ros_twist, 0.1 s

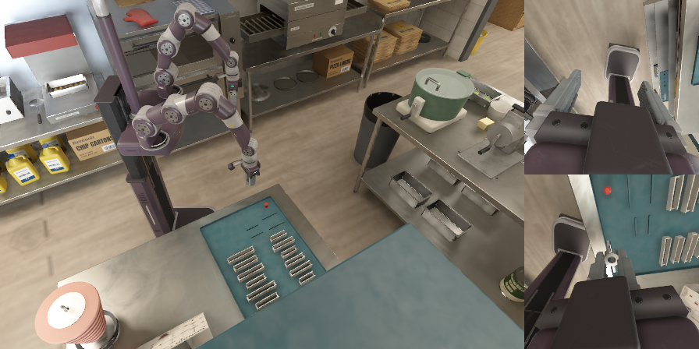R 492 -263 264, -1 0 -100, 50 -87 0, 21. L 402 189 419, -1 0 -100, 0 -100 0, 94. Base. Camera 542 -1235 1398, 0 67 -75, 100 -1 0

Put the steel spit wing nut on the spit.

right_twist: {linear: {x: -0.010, y: -0.002, z: 0.004}, angular: {x: 0.00, y: 0.00, z: 0.00}}
right_gripper: {position: 0.000}
left_twist: {linear: {x: -0.012, y: -0.002, z: 0.004}, angular: {x: 0.00, y: 0.00, z: 0.00}}
left_gripper: {position: 0.094}
cmd_vel: {linear: {x: -0.163, y: -0.094}, angular: {z: 0.17}}
